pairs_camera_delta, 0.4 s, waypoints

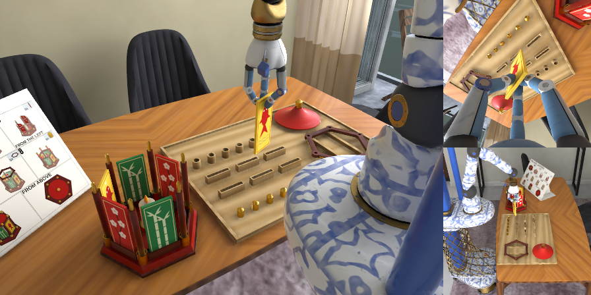R 97 -106 790, 2 82 58, -77 -35 53, 1, tips 0 -11 145, 5 5 145, -5 5 144. Base. Camera 1366, -1 -82 -57

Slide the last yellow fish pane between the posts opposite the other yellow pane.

position x=-69 y=+0 z=-69 rotation rx=-1.0 ry=-13.2 rz=-9.5 grip=+34 thumb thumb_x=+0 thumb_y=+28 thumb_z=-20 index index_x=-31 index_y=-20 index_z=-31 middle middle_x=+30 middle_y=-19 middle_z=-29 | base forward=+0 left=+0 turn_left=+0.0
